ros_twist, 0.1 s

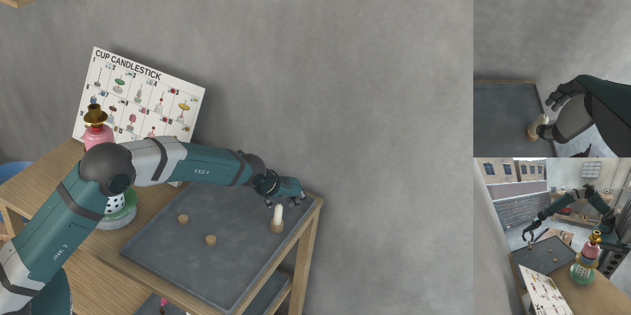R 654 376 106, -5 27 -96, 98 17 0, 37, tips 15 21 124, 24 73 125, 6 73 125. Base. Camera 422 -650 1121, 8 76 -64, 100 -9 3

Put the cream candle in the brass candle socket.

twist: {linear: {x: -0.001, y: 0.000, z: -0.094}, angular: {x: 0.00, y: 0.00, z: 0.00}}
gripper: {position: 0.037}
thumb: {thumb_x: 0.000, thumb_y: 0.000, thumb_z: 0.000}
index: {index_x: 0.000, index_y: 0.000, index_z: 0.000}
middle: {middle_x: 0.000, middle_y: 0.000, middle_z: 0.000}
cmd_vel: {linear: {x: 0.000, y: 0.000}, angular: {z: 0.00}}
